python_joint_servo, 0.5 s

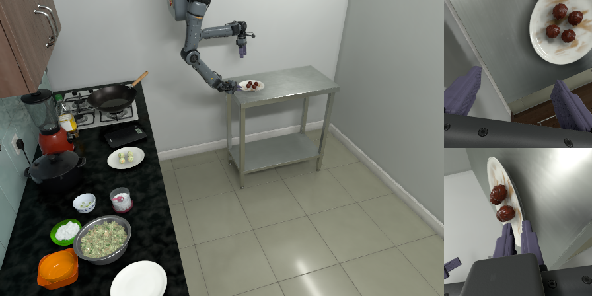R joints -18 -5 -14 60 -10 19 72, 342 -19 44, 81 41 -42, -37 -19 -91, 13. L joints 4 -6 -2 93 33 -95 116, 452 211 204, 3 -15 -99, -54 -83 11, 94. Torso joints 756. Base. Camera -372 -2094 1088, 21 78 -58, 96 -28 -3
right.servo_j([-0.310, -0.088, -0.251, 1.043, -0.171, 0.332, 1.262])
right.gripper.move(0.013)
left.servo_j([0.068, -0.101, -0.026, 1.618, 0.569, -1.665, 2.033])
left.gripper.move(0.094)
torso.move(0.756)
base.move(0.000, 0.000, 0.000)

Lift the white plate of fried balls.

right.servo_j([-0.167, -0.130, -0.250, 0.824, -0.158, 0.401, 1.255])
